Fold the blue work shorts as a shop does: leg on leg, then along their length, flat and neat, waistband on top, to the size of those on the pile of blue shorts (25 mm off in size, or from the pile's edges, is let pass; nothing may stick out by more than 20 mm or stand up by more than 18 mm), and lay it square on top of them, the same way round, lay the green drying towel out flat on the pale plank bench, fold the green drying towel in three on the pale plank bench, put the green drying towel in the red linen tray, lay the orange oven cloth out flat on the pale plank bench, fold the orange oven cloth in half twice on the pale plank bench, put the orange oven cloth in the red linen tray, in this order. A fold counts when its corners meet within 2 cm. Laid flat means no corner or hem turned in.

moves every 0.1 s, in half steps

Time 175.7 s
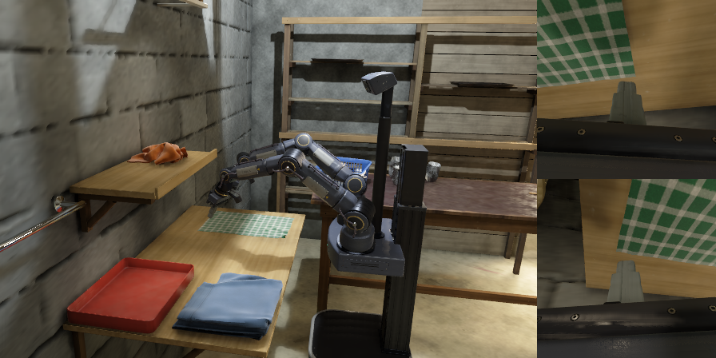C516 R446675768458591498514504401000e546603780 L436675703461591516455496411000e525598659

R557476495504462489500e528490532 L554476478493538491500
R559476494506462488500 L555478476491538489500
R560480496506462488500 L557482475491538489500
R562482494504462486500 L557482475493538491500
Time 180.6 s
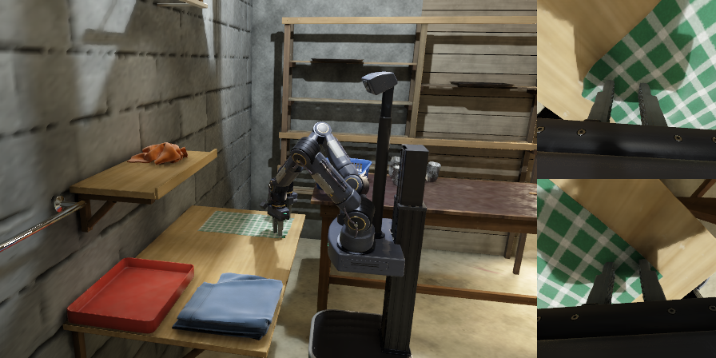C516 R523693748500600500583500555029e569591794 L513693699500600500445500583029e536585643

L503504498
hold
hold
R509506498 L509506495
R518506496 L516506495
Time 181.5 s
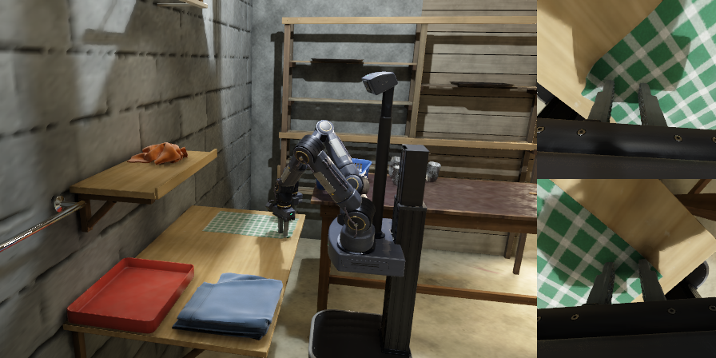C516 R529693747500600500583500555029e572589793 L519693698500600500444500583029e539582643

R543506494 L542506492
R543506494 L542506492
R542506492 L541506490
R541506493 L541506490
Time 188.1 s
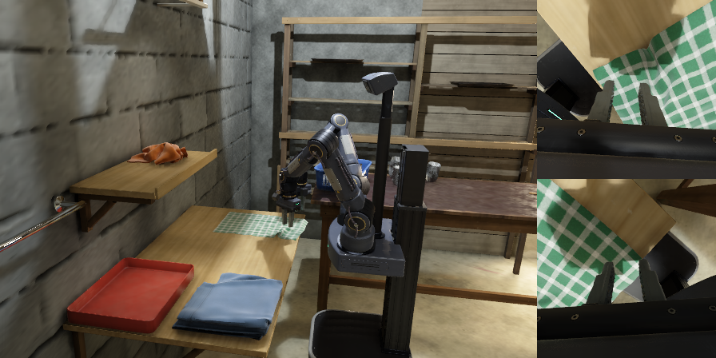C516 R540682748500600500583500555029e589579790 L524680691500600500433500574029e551575634

hold
hold
R486498501498504501500 L487500503502496499500
R467498506496508501497 L469500506504492499497
R442500510493516501500 L448500508507486499500
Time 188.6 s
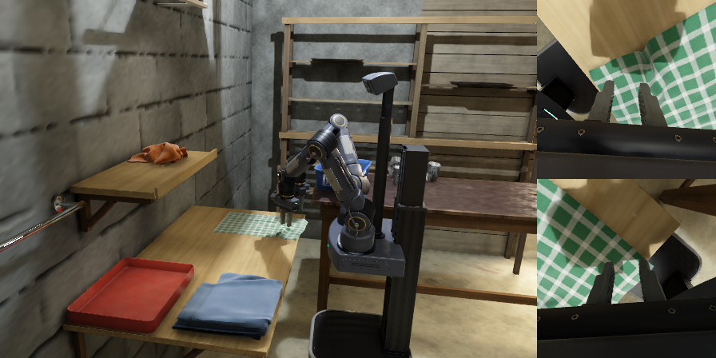C516 R538682748500600499584501554029e587580791 L522679692501600501431500572029e549576634

R426500513490522500500 L433500512509480498500
R412500514490526500500 L418500516510476497500
R403500516487530500495 L411500517513472497495
R400500516486532501500 L410500515513470497500
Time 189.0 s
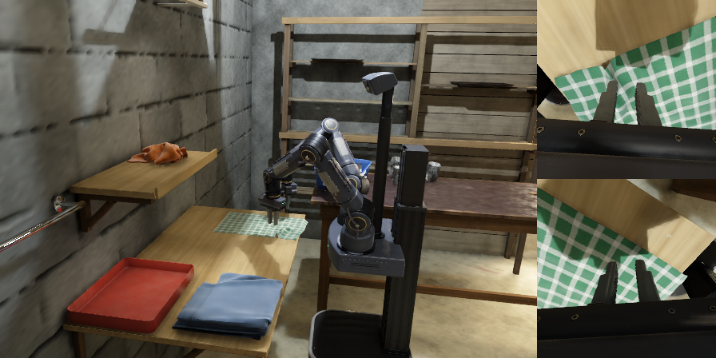C516 R519682751499600491593504537021e578587795 L505680695502600509420497559021e542581635

R403500516486532501497e448546518 L411500517513470497497
R409500514486530501500 L417502518513472497500
R413500513487530500497 L421502517514472499497
R413500513487532503500 L423502515516470498500
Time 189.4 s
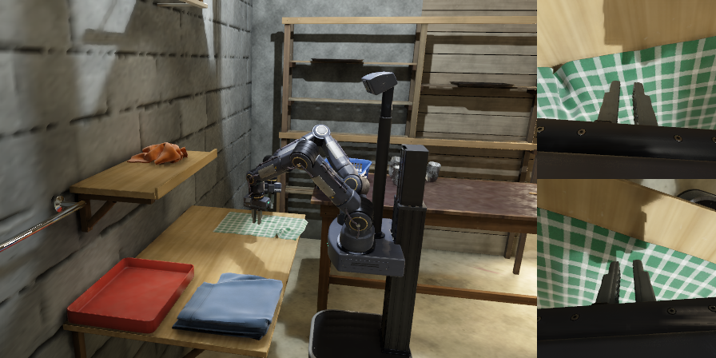C516 R500682755497598481599506515015e568596798 L487680699502598518409494541015e534587637

R419500511487532503497 L424502514515470496497
R423502513486532501500 L429504513513470497500
R426502510486532501500 L432506514513472497500
R429502510486532501500 L434506514514470499500
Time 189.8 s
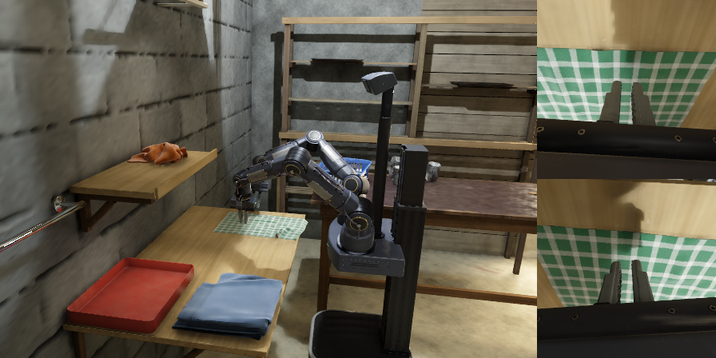C516 R485683757492596474600507494012e560603798 L473681701500596527403494523012e527594639

R435502508487532500496 L440506512513470497496
R438504509487532500500 L443506512513472497500
R438504509487532503500 L443508512515472496500
R442506508487532503500 L445508511514470499500
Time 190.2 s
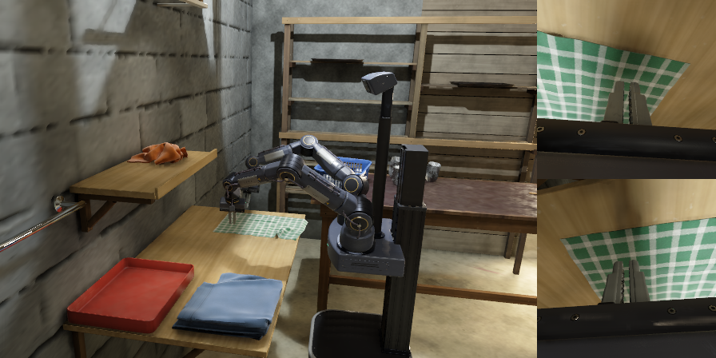C516 R470684759484593467595505469006e553609796 L459683704496593537400496499006e522601641

R447506507486532501494 L449508510514470499494
R451506506486530501500 L453510509513472497500
R454508506487530500500 L455514508513472497500
R461518505491522502500e476536496 L462522507509480498500
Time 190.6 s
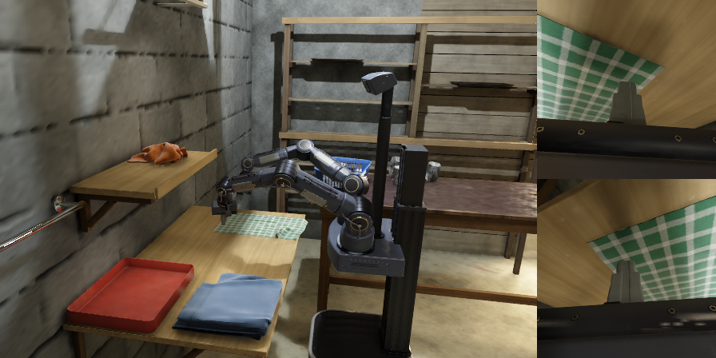C516 R459686761476589462586501448000e549615795 L448685706489589544402499478000e518607642

R470530504496512501500e478542497 L471532505504488499500
R480536503e479538496 L481536505503496500500
R487534500 L488534502
R494520499 L496520498
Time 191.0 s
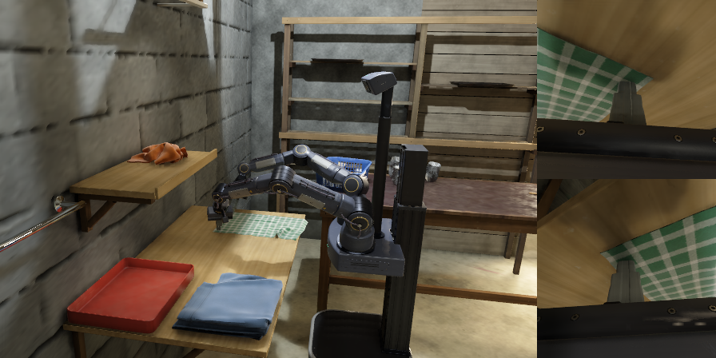C516 R454692761474589461583500444000e545622794 L444692708488588545404500474000e515614644

hold
R503506500500500500500 L502508499
hold
hold
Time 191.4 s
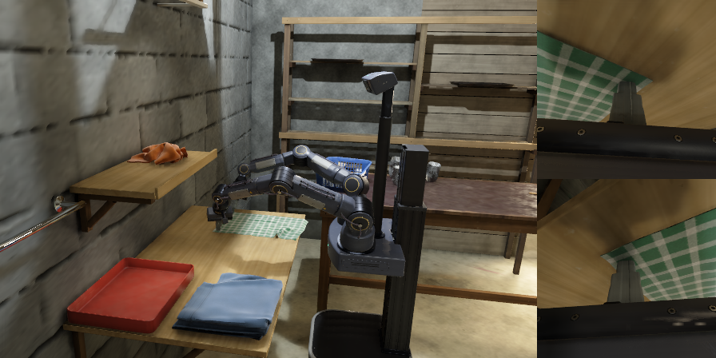C516 R454692761473588461583500444000e545622794 L443692708487588546404500473000e515614644

R498506501 L499508498
R496506501 L494508499
R491506502 L490508500
R488506502 L487508500
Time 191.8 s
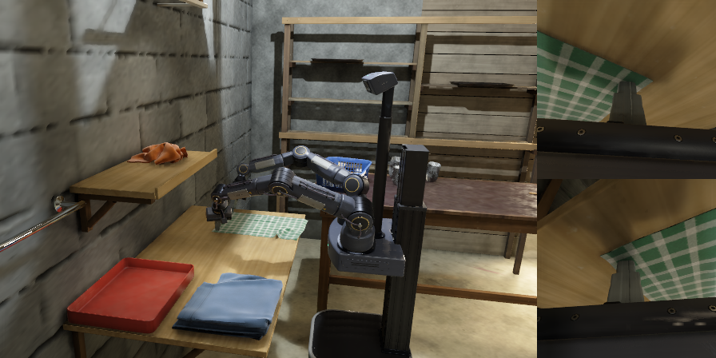C516 R452692762473588461583500444000e544623794 L442692708487588546404500473000e514616645

R486506501 L487508500
R486506501 L487508500
R486506501 L486508501
R484506502 L486508501
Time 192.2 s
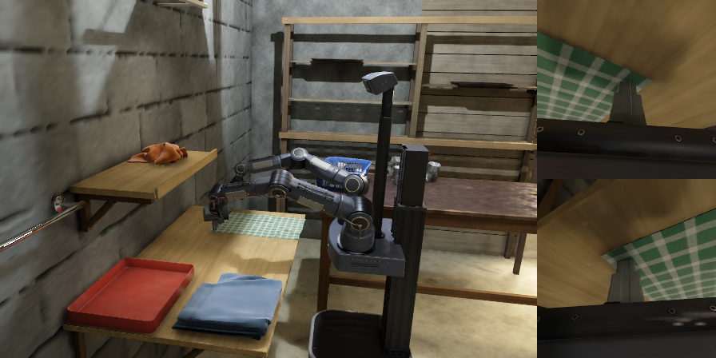C516 R449692762473588461583500444000e542625791 L439692708487588546404500473000e513618647

R485506504 L486508501
R486506501 L486508501
R486506501 L487508503
R486506501 L487508503
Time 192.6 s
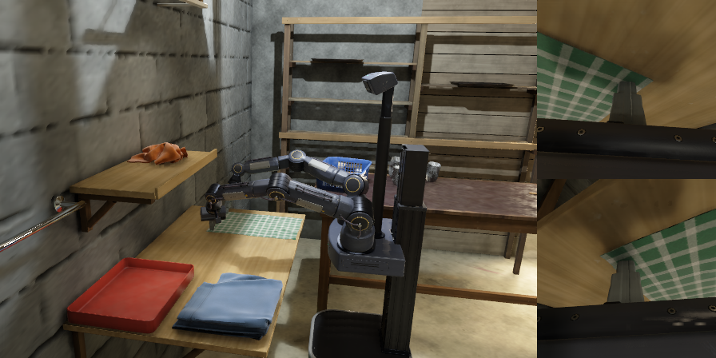C516 R446692763474588461583500444000e539628788 L436692708487588546404500473000e512622649

R488506502 L488508502
R493506501 L491508502
R497506500
hold
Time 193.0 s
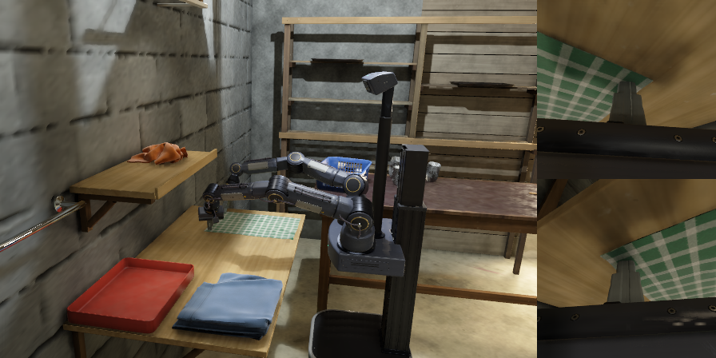C516 R444692763474588461583500444000e537630786 L433692709487588546404500474000e511625651

hold
R502500499 L502500499
R502490499500500500510 L502492499500500500510
R502478499500500500508 L503480500500500500508
R504464499500500500520 L506466501500500500520
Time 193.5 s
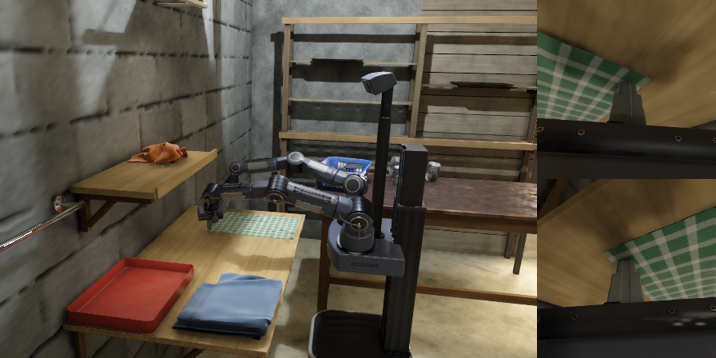C516 R444691763474588461583500444000e537629786 L433691709488588546404500473000e512624651

R506458498 L506458501
R504460499501500502523 L506460498500500500533
R506462498 L506460498
R508464497500500500510 L509464498500500500513
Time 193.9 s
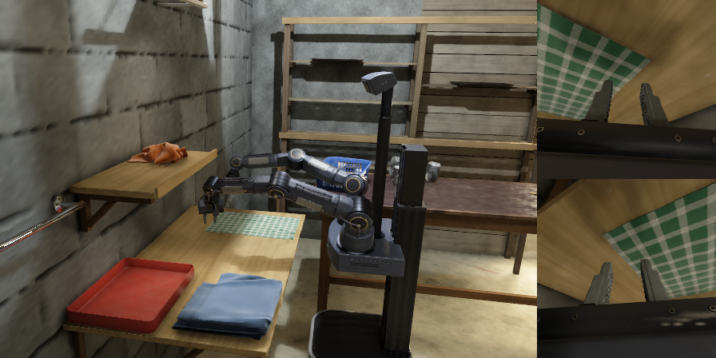C516 R444683763473588462583500444033e538624786 L434683709488588545404500473033e513620651

R508468497 L507470499
R506476498 L506478498
L503488498
hold
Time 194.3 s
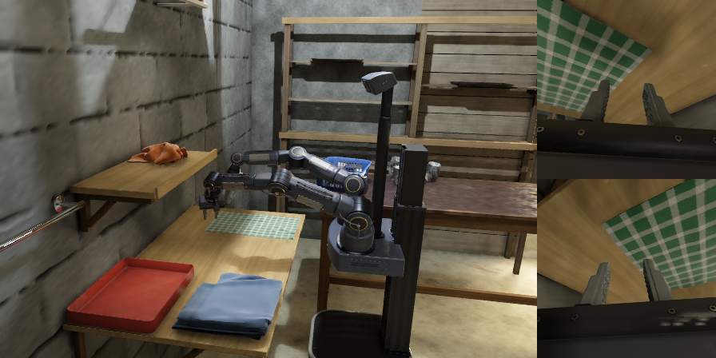C516 R445678763473588461582500443039e539622786 L435679709488588545404500473040e514617651

hold
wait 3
L504498499
hold
hold
